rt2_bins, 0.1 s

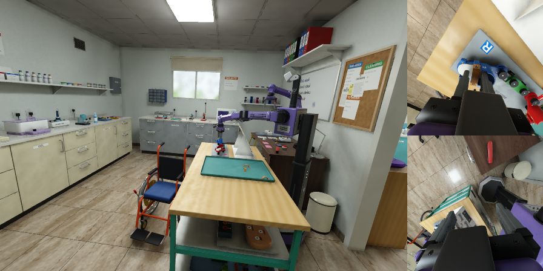R 360 -199 460, 0 0 -100, -94 -35 0, 94. L 650 310 102, 0 0 -100, -93 36 0, 28. Base. Camera -487 1751 523, 68 -70 -22, -71 -70 5

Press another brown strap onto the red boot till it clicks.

0 128 128 128 128 128 128 0 128 128 134 128 128 128 178 128 128 128
